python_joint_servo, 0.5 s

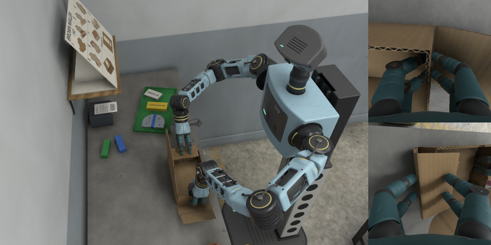R joints 40 50 -52 108 81 -74 -45, 440 -126 76, 1 49 -87, 2 87 49, 45, tips 19 -28 131, 19 33 132, -19 32 132, -19 -32 132. L joints 85 39 -113 109 68 -60 -12, 443 107 26, 17 -9 -98, 0 100 -9, 0, tips 18 8 131, 19 -6 128, -19 -3 130, -19 9 130. Torso joints 726. Base. Camera 624 830 1249, -13 -69 -72, -98 20 -1
right.servo_j([0.691, 0.879, -0.903, 1.882, 1.410, -1.283, -0.793])
right.gripper.move(0.045)
right.move_thumb(0.019, -0.028, 0.131)
right.move_index(0.019, 0.033, 0.132)
right.move_middle(-0.019, 0.032, 0.132)
right.move_ring(-0.019, -0.032, 0.132)
left.servo_j([1.488, 0.675, -1.964, 1.908, 1.182, -1.048, -0.202])
left.gripper.move(0.000)
left.move_thumb(0.018, 0.008, 0.131)
left.move_index(0.019, -0.006, 0.128)
left.move_middle(-0.019, -0.003, 0.130)
left.move_ring(-0.019, 0.009, 0.130)
torso.move(0.726)
base.move(0.000, 0.000, 0.000)

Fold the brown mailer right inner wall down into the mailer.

right.servo_j([0.690, 0.878, -0.903, 1.881, 1.410, -1.282, -0.794])
right.gripper.move(0.040)
right.move_thumb(0.019, -0.028, 0.132)
right.move_index(0.019, 0.029, 0.131)
right.move_middle(-0.019, 0.028, 0.131)
right.move_ring(-0.019, -0.029, 0.131)
left.servo_j([1.488, 0.675, -1.962, 1.906, 1.184, -1.049, -0.205])
left.move_thumb(0.018, -0.002, 0.126)
left.move_index(0.019, 0.009, 0.120)
left.move_middle(-0.019, 0.034, 0.097)
left.move_ring(-0.019, -0.028, 0.102)
